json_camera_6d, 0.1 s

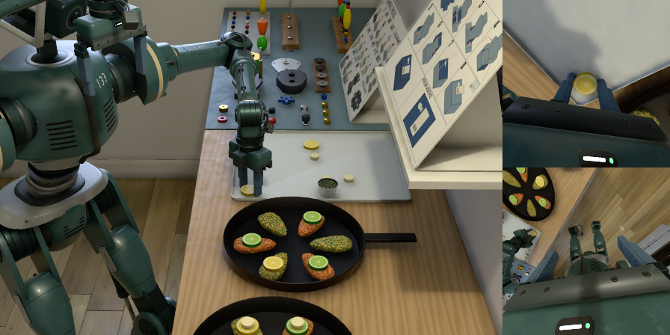R -244 -163 1279, 1 85 53, -66 40 -63, 110. L -2 49 1802, 1 85 53, 68 38 -63, 43. Base. Camera 1014, -1 -85 -53
{"right": {"position": [-0.244, -0.163, 1.279], "rotation": [0.751, 0.346, -0.562, -0.660, 0.402, -0.635], "gripper": 0.110}, "left": {"position": [-0.002, 0.049, 1.802], "rotation": [0.732, -0.364, 0.576, 0.681, 0.380, -0.626], "gripper": 0.043}, "base": [0.000, 0.000, 0.000]}

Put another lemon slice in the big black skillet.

{"right": {"position": [-0.244, -0.163, 1.279], "rotation": [0.751, 0.346, -0.562, -0.660, 0.402, -0.635], "gripper": 0.110}, "left": {"position": [-0.001, 0.044, 1.798], "rotation": [0.732, -0.364, 0.575, 0.681, 0.380, -0.626], "gripper": 0.040}, "base": [0.000, 0.000, 0.000]}
